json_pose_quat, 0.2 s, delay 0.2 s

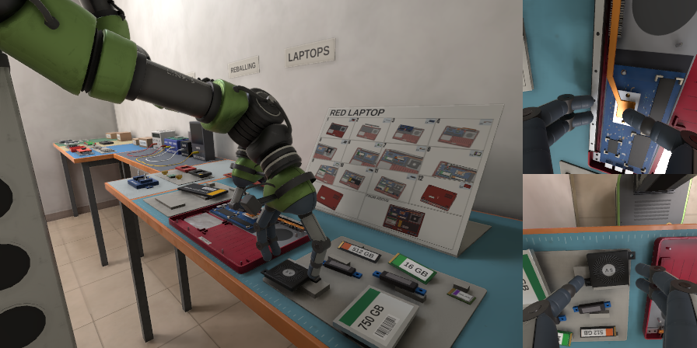R 231 -302 841, 0 0 -100, -5 100 0, 72, tips 0 -45 146, 12 43 147, -12 44 146. L 373 -47 816, 22 0 -98, -98 0 -22, 34, tips 0 24 125, 12 -28 131, -12 -28 131. Base. Camera -71 -600 1089, 62 75 -24, 76 -65 -5
{"right": {"position": [0.231, -0.302, 0.841], "rotation": [0.002, -0.026, 1.000, 0.002], "gripper": 0.072, "thumb": [0.000, -0.045, 0.146], "index": [0.012, 0.043, 0.147], "middle": [-0.012, 0.044, 0.146]}, "left": {"position": [0.373, -0.047, 0.816], "rotation": [0.077, -0.702, 0.704, -0.079], "gripper": 0.034, "thumb": [0.000, 0.024, 0.125], "index": [0.012, -0.028, 0.131], "middle": [-0.012, -0.028, 0.131]}, "base": [0.000, 0.000, 0.000]}

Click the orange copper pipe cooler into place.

{"right": {"rotation": [0.001, -0.026, 1.000, 0.002], "thumb": [0.000, -0.045, 0.145], "index": [0.012, 0.043, 0.146], "middle": [-0.012, 0.043, 0.147]}, "left": {"position": [0.371, -0.044, 0.797], "rotation": [0.080, -0.702, 0.703, -0.081], "gripper": 0.046, "thumb": [0.000, 0.036, 0.134], "index": [0.012, -0.028, 0.130]}}
